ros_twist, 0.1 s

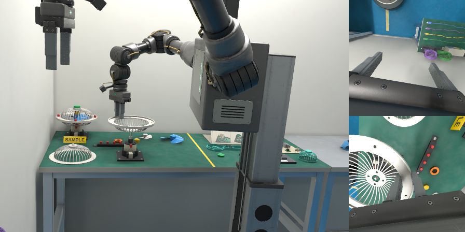R 426 -471 975, -2 2 -100, 64 -76 -3, 25. L 498 392 1292, 0 0 -100, 0 100 0, 110. Base. Camera 300 1204 1368, -8 -97 -22, -100 6 7

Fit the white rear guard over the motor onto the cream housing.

right_twist: {linear: {x: 0.004, y: 0.000, z: -0.079}, angular: {x: 0.00, y: 0.00, z: 0.00}}
right_gripper: {position: 0.000}
left_twist: {linear: {x: 0.000, y: 0.000, z: 0.000}, angular: {x: 0.00, y: 0.00, z: 0.00}}
left_gripper: {position: 0.110}
cmd_vel: {linear: {x: 0.000, y: 0.000}, angular: {z: 0.00}}
